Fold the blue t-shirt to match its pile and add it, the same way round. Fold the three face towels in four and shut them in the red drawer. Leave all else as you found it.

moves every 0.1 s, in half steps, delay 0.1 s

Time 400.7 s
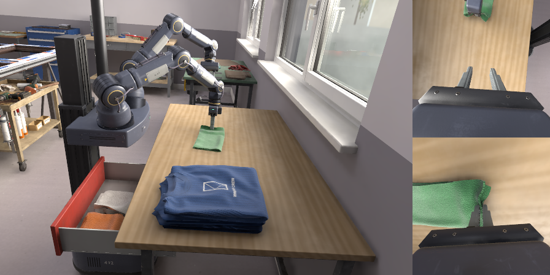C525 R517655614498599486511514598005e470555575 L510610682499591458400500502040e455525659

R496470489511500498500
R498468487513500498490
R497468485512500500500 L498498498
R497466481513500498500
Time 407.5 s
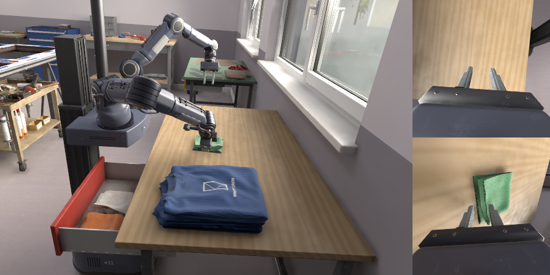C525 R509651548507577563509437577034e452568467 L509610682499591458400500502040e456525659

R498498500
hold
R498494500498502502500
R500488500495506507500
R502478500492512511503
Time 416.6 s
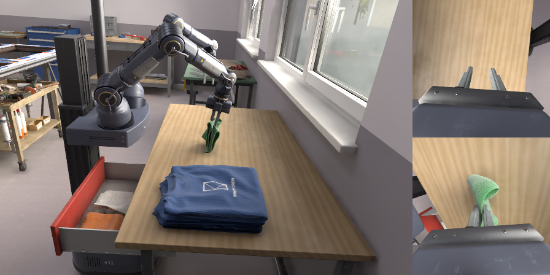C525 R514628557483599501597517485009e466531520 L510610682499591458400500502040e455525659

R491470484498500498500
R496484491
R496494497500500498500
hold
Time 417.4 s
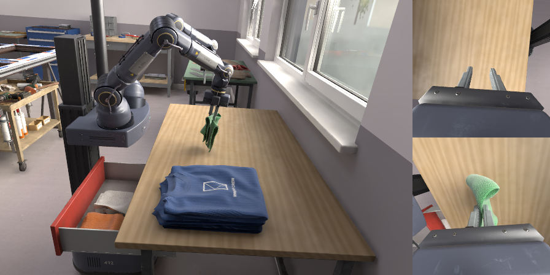C525 R512621554486599500598514485009e461527518 L510610682499591458400500502040e456525659

hold
hold
hold
hold
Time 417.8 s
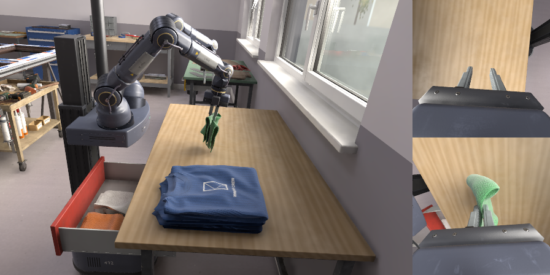C525 R512621554486599500598514485009e461527518 L510610682499591458400500502040e455525659

hold
hold
hold
hold
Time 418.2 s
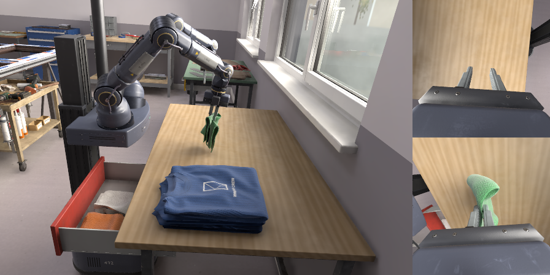C525 R512621554486599500598514485009e461527518 L510610682499591458400500502040e455525659

hold
hold
hold
hold
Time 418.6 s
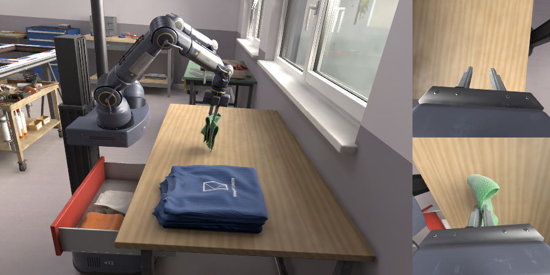C525 R512621554486599500598514485009e461527518 L510610682499591458400500502040e455525659

hold
hold
hold
hold
R490488490498506498500
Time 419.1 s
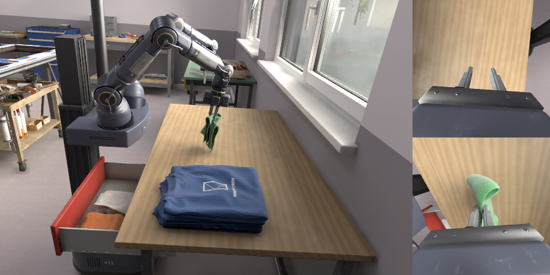C525 R512621554486599500598514485009e461527518 L510610682499591458400500502040e455525659

R480476478499512496500
R468462466499518496500
R457456456498522498500
R452454451499524496500
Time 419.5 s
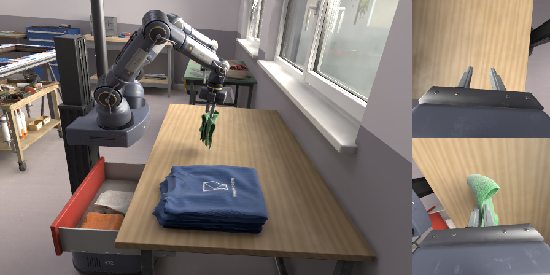C525 R507615549489599501596511475009e455522515 L510610682499591458400500502040e455525659

R452456451497524495500
R452460449496526497500
R450464448496526497500
R448472448499524496500
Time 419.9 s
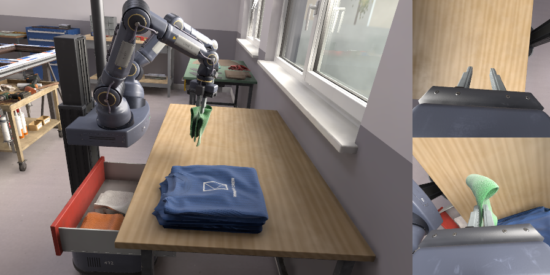C525 R497606538492600501590508457009e439514509 L509610682499591458400500502040e456525659

R446478448499524496500
R445486445496526497500
R445492445496528497500
R441496443498528498500
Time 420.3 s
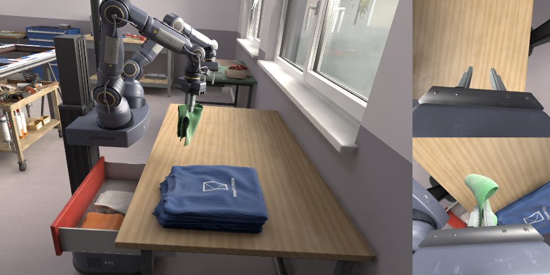C525 R485603527495600500580504441009e423510506 L509610682499591458400500502040e456526659

R440498440498526498500
R438498438498528498500
R434498437500528500500
R432498435500528500500
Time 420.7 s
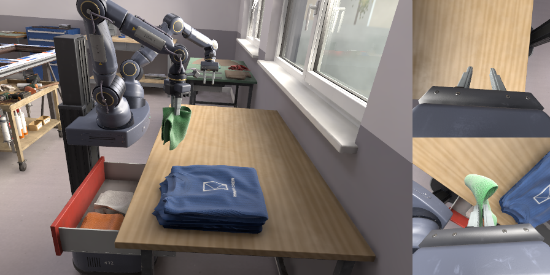C525 R472602514497600500567502425009e406508504 L509610682499591458400500502040e456526659

R432500435498528498500
R430500435498528498500
R432498439498528500500
R435498442498528500500
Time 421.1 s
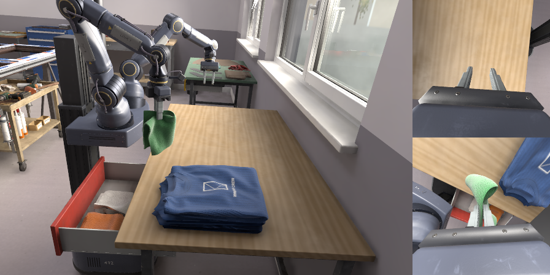C525 R457602500499600501550501413009e390508507 L509610682499591458400500502040e456526659

R435498442498528498500
R437500446498528498500
R438500450498528500500
R439504455500524500500
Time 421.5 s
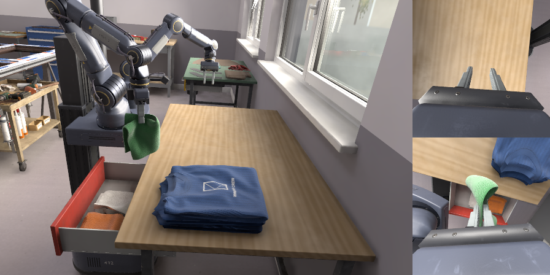C525 R443602488500600500530500405009e378509513 L509610682499591458400500502040e456526659

R439510457502520500500
R436522458504518501500
R438532460504516501500
R438542462502514500500
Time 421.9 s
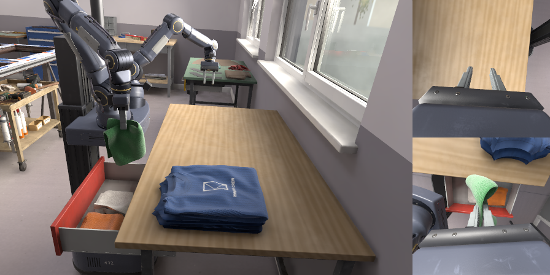C525 R430606479501600503516503401009e374510517 L510610682499591458400500502040e456526659

R440548463502514502500
R449552468504516503500
R458554472504516501500
R467554478502514500500
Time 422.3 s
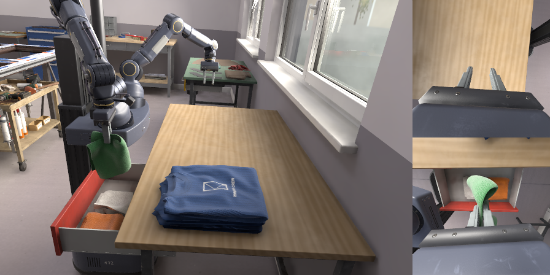C525 R418617472500600506505506400009e379508516 L509610682499591458400500502040e456526659

R477552484502512500500
R487548492504508501500
R493546493504502501500
R495546493504500499500
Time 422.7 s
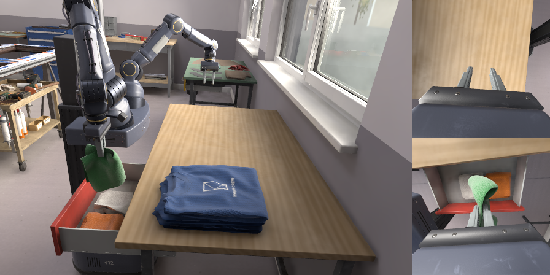C525 R414629469500600508498508400009e394507508 L509610682500591458400500502040e456526659

R495544493
R495546493502502500500
R497548495504500501500
R496550497504500499500
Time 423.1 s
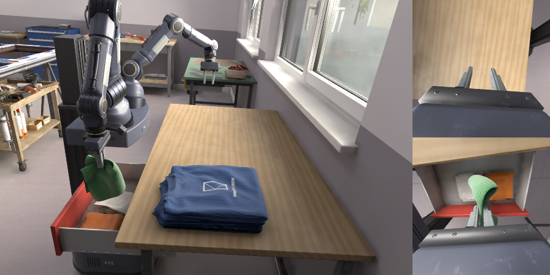C525 R413640468500599511498511401009e420513497 L510610682499591458400500502040e456526659

R498548500504500499500
R498538500
R498528500
R498514502
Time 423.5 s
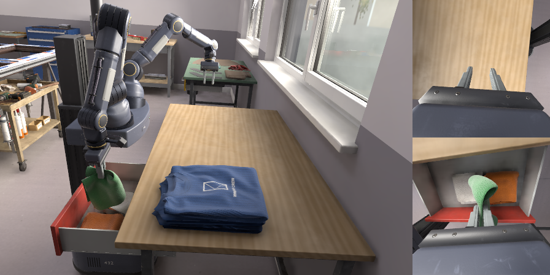C525 R413649467500599513499513401009e426519488 L509610682499591458400500502040e456526659

R498504502502502500500
hold
hold
hold
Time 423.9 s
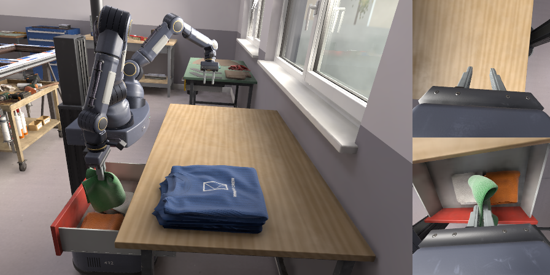C525 R413650468500599514498514401009e427520487 L509610682499591458400500502040e456526659

hold
hold
hold
hold
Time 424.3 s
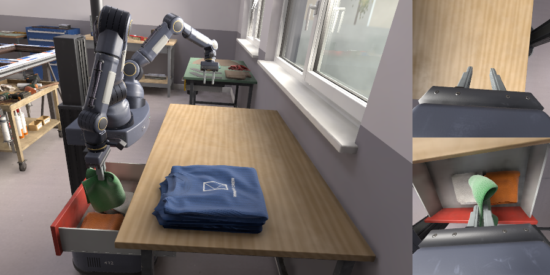C525 R413650467500599514498514401009e427520487 L509610682499591458400500502040e456526659

hold
hold
hold
hold
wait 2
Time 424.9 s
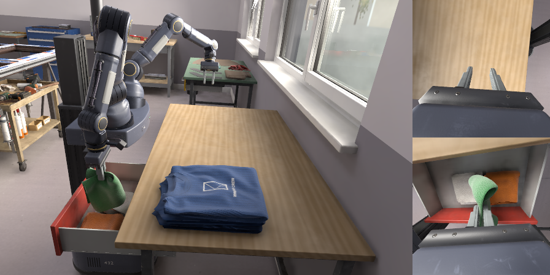C525 R413650467500599514498514401009e427520487 L509610682499591458400500502040e456526659

R498504500
R496510497502500498500
R493518493504500499500
R492522488506500499500
R494522489506500501500
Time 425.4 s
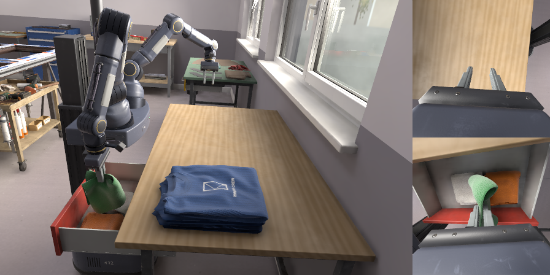C525 R413652467500599515498515401009e428522485 L509610682499591458400500502040e456526659

R494522489506500501500
R496522487506502499500
R497520485508502499500
R497520485508500499500
